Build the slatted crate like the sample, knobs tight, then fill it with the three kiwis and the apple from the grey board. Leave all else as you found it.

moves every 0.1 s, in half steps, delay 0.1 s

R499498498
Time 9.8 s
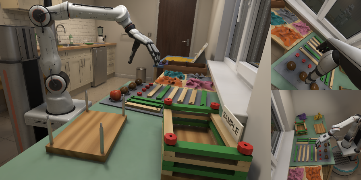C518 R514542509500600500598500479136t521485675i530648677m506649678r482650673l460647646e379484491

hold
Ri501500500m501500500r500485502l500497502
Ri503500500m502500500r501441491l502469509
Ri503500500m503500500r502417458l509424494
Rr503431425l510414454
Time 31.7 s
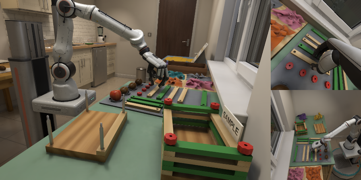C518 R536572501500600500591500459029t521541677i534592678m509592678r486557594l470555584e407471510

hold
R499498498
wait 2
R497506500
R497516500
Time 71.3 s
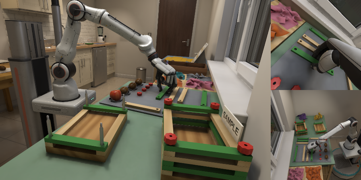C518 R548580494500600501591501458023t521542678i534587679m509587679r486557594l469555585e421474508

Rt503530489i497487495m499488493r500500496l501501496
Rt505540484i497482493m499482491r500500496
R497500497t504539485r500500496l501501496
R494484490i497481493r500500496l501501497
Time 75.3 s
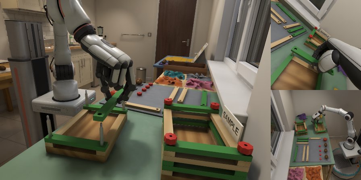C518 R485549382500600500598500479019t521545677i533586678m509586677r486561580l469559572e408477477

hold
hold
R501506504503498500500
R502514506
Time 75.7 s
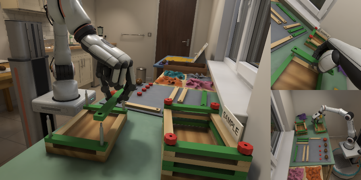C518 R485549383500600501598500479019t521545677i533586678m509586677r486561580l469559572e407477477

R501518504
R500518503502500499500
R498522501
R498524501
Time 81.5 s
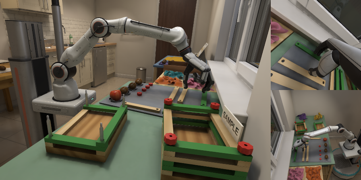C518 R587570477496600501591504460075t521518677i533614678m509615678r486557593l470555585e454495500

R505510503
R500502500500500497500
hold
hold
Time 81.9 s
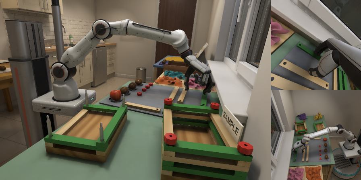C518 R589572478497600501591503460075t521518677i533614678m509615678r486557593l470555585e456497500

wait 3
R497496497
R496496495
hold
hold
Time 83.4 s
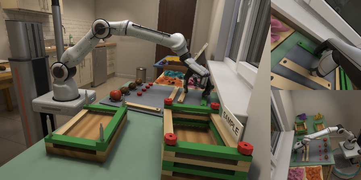C518 R588576478498600501592502460075t521518677i533615678m509615678r486557593l470555585e456496500

R469504513
R465502515
R464502513
R462502514
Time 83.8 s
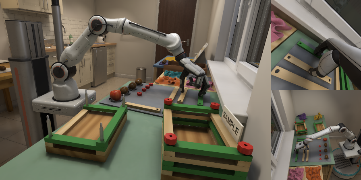C518 R582576480498600501592502460076t521518677i534615678m509615678r486557593l470555585e451492502

R466502513
R478496508
R490490504i499499500
R497480500
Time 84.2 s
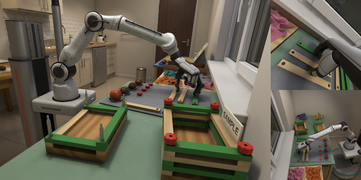C518 R577576483498600501591502460076t521518677i534615678m509615678r486557593l470555585e446487503

R497474500
R497482500
hold
R500498500
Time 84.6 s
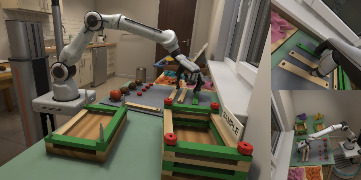C518 R577572483497600501591503460075t521518677i533614678m509615678r486557593l470555585e445487503

hold
Rt500502500i500497500m500497500
R503498497t500508500i500492500m500492500
R508498493t500512500i500488500m500488500
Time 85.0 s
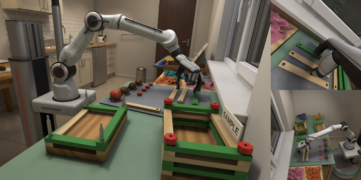C518 R577572483497600501592503460073t521519677i533613678m509613678r486557593l470555585e445487503

R512498492t500512499i500488500m500488500
R512498492t500511499i500488500m500488500
R512498492499500498500t500510500i500489500m500489500
R512498492t500509500i500495500m500495500
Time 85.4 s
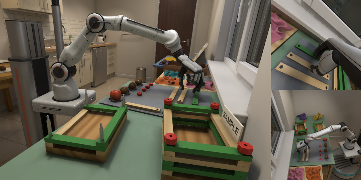C518 R580573481497600501591503460042t521534676i533597678m508597678r486557593l470555585e448489502

R510498494500500497500t500498500m500499500
R512498492t501507498i500494499m500494499r500500499l500500498
R512498492t500501500i500498500m500498500r500500501l501500500
R512498492499502498500t500507499i500497499m500498499r499500500l500500499
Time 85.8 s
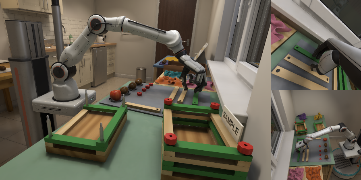C518 R583572480498600501592502460029t522540676i533590678m508591677r486557593l470555584e450491502

R510498494t501517496i499492498m500493497r500500497l500501497
R512498495t500499500i500501500m501500500r500499500l500500501
R513498494t501505499i500498500m500497500r500500499l501500499
R512498492t499490503i501506501m500506502r500500502l500500502
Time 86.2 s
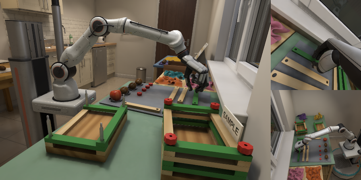C518 R586572479498600500591502459019t522548674i533587677m509588676r486557592l470555583e452493501

R510498494500500497500l500500501
R510496494m500504501
hold
hold
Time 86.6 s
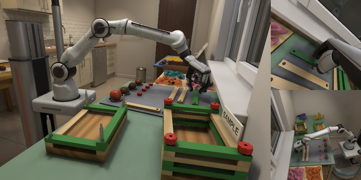C518 R589572477499600501591501459029t521541677i534591678m509592678r486557593l469555584e455495500

hold
hold
hold
R500510500500496500500
R501522502498492501500
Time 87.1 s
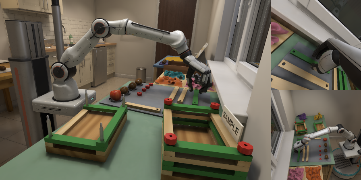C518 R589572477500600500591501459029t521541677i534591678m509592678r486557594l469555584e455496500

R498528501
R498524501
R499520498500498497500
R502516499
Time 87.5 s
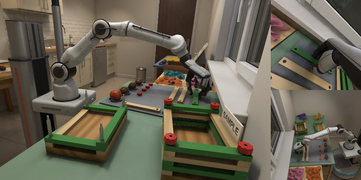C518 R589579477499600500593501463029t521541677i534591678m509592678r486557594l469555584e456497500

R499508498
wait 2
Rt500506500i500497500m500495500
hold
Rt500507500i500496500m500495500
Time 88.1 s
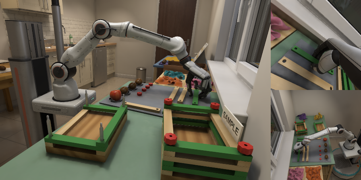C518 R589580477500600500593500463029t521541677i534591678m509591678r486557594l469555584e456497500

Rt500501500i500496501m501500500
Rt501502499i500501500m500499499
Rt502516495i499495498m500493497r500500498l501500498
Rt503530490i498489496m499486495r500500496l501501496
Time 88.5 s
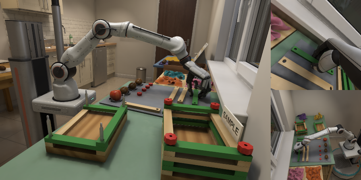C518 R589580477500600500593500463024t521543677i534588679m509589678r486557594l469555584e456497500

Rt504539485i497482494m499482492r500500496
R495492497r500500496l501501496
R486474493m499482492r500500496l501501497
R467456481500500500500r500501496l501501497
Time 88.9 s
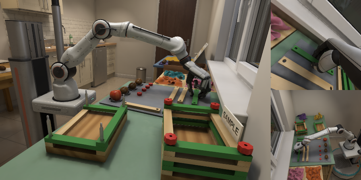C518 R589580477499600500593500463020t521547676i533588678m509588678r486557589l470556580e456497500

R444442466r500501496l500501497
R425446454500498500500
R416450449500496500500r499501496l500501497
R413456448501496502500
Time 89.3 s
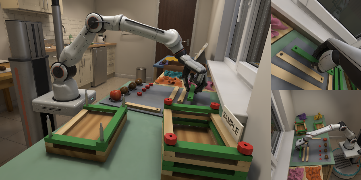C518 R579570471500600499593499464019t521547676i533588678m510588678r486558584l470558576e446488499

R414456447r499501497l500501497
R414456447503498503500
R414456450501496502500r500502498
R413456448500496503500
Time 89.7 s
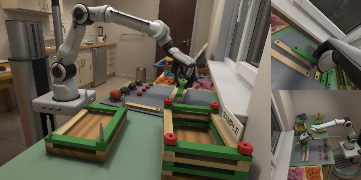C518 R560560460501600500594499466019t521547676i533588678m510588678r486559581l469559573e430479497

R413456448
R416456449501498504500
R413456448501496504500
R412458447500496503500
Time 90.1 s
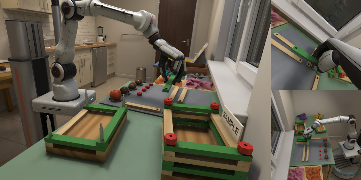C518 R542551449501600500595499468019t521547676i533588678m510588678r486560580l469559572e416473499

R410462445501496502500
R412472447
R410482445500498503500
R407492445500496503500
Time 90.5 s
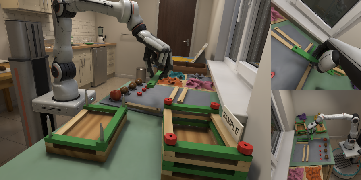C518 R523544437501600500596499471019t521547676i533588678m510588678r486560580l469559572e405471501

R407498445
R408502442500496503500
R408504442
R406504444500498503500
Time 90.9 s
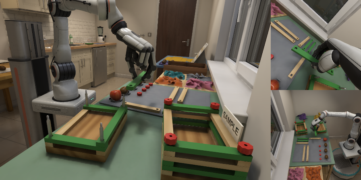C518 R503543425501600500596499473019t521547676i533588678m510588678r486560580l469559572e398470504

R406504444500496503500
R406504444
R409506444501498504500
R409504444503498503500
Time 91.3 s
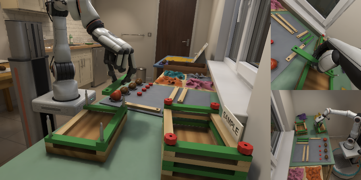C518 R483544413501600499597499475019t521547676i533588678m510588678r486560580l469559572e396470505

R408504442501496502500
R406506444500496503500
R407506445
R414506447500498503500
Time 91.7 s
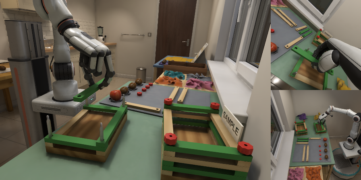C518 R463545402501600500597499478019t521547676i533588678m510588678r486560580l469559572e396470501

R428510457500496503500
R444514466
R466516479t503536486r499501499
R484512490
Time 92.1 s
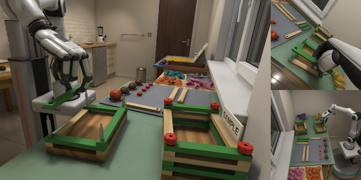C518 R447548392501600500598499480019t521547676i533588678m510588678r486560580l469559572e395471494

R495506497
hold
hold
hold
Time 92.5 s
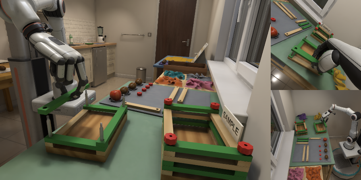C518 R445549390500600500598500480019t521547676i533588678m510588678r485561579l469559572e395471493

hold
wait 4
R501500504
hold
hold
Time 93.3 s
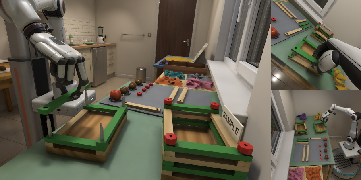C518 R445550391500600500598500480019t521547676i533588678m510588678r485561579l469559572e395471493

R501498502
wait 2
R500504503499500498500
R500512506
R501518504
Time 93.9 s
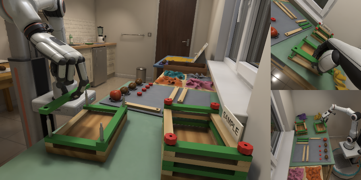C518 R446550391500600500598500480019t521547676i533588678m510588678r485561579l469559572e395471494

R501520502
R500522500
R498524501
R500528503
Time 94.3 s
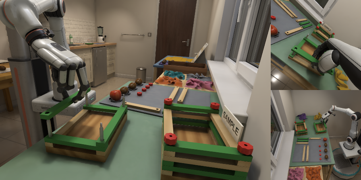C518 R446555391500600499598500480019t521547676i533588678m510588678r485561579l469559572e395471493

R500532503499500498500
R500544500
R500552500
R500544503
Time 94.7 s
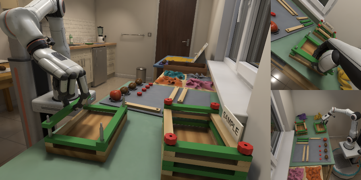C518 R446562391501600499598499480019t521547676i533588678m510588678r485561579l469559572e395471491

R500526503
R498510501
hold
hold
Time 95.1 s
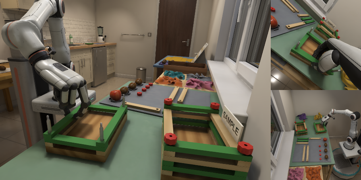C518 R446569391501600499598499480019t521547676i533588678m510588678r485561579l469559572e396472490

Rt502527491i498487495m498486494
Rt501509498i499495499m499495499
Rt500499500i500501500m501500500
Rt500499500i500502500m501501500
R501500502t500499500i500502500m501502500
Rt500499500i500502500m500502500
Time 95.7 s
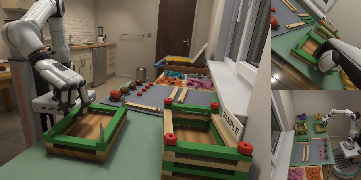C518 R445569391501600499598499480024t521544677i533590678m510589678r485561579l469559572e396472490

Rt500498499i500502500m500503499
hold
Rt500498500i500499500m500501500r500499501l500499501
Ri500499500r501500505l500498505
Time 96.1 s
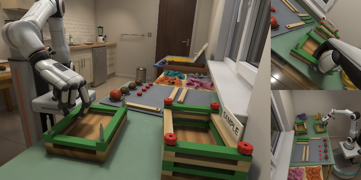C518 R446569391501600499598499480028t521542676i533592678m510592677r485560579l469559572e396472490

R500496503i501500500m499500500r501498505l500498504
R503478503t501500500i500501500m499500500r501498509l501498508
R505460506500502500500r500500506l500500505
R512446511501516502500r499500505l501500504
